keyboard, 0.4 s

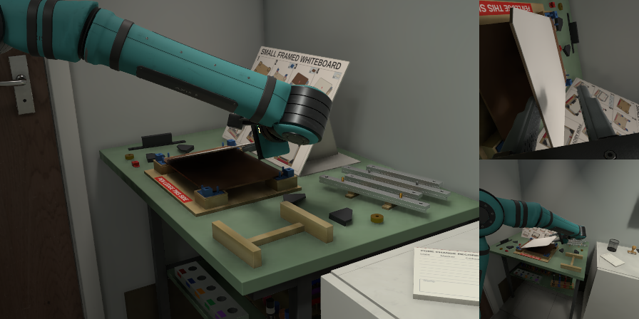R -2 320 1111, -44 38 82, -18 -93 33, 40. Base. Camera 1258, -1 32 95, 100 5 0

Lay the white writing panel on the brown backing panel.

> a1 f14 w2 k1 x1
